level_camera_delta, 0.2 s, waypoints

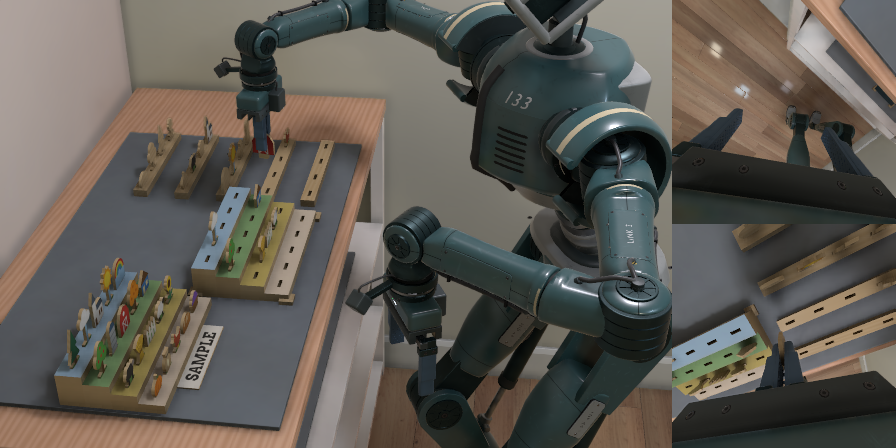R -162 991 1882, 0 100 1, 34 0 94, 4. L 81 999 1234, 0 100 0, -29 0 96, 110. Base. Camera 1129, -1 53 85, 100 2 0

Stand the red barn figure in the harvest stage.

R493500447499442500496 L500500500 B500500500
